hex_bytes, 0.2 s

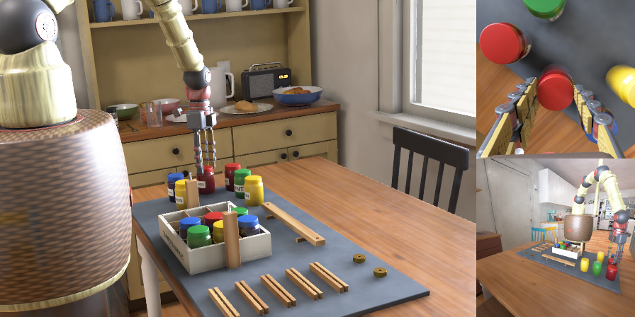R -140 497 1766, 0 100 0, -39 0 -92, 49. Camera 608, -2 26 96, 100 7 0

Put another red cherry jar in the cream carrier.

7FC806696800800800A92
